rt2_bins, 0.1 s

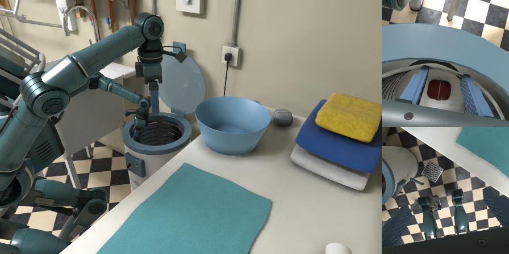R 498 -116 1080, 0 0 -100, 0 -100 0, 110. L 397 383 622, -38 0 -93, -3 100 2, 50. Camera 472 -826 1433, 16 83 -54, 98 -18 2

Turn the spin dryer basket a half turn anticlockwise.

0 128 128 128 128 128 128 0 129 121 128 128 128 142 140
